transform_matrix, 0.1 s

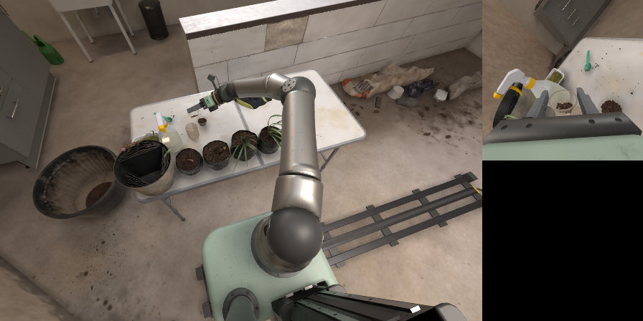R 714 135 781, 19 88 -44, 69 -43 -58, 55. Base. Camera -4 130 1475, 48 -15 -86, -31 -95 0
matrix: 0.696 0.694 0.185 0.714 0.197 -0.433 0.880 0.135 0.691 -0.575 -0.438 0.781; gripper: 0.055
base: 0.000 0.000 0.000

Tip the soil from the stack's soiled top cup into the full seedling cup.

matrix: 0.695 0.695 0.185 0.714 0.198 -0.432 0.880 0.135 0.692 -0.575 -0.437 0.781; gripper: 0.053
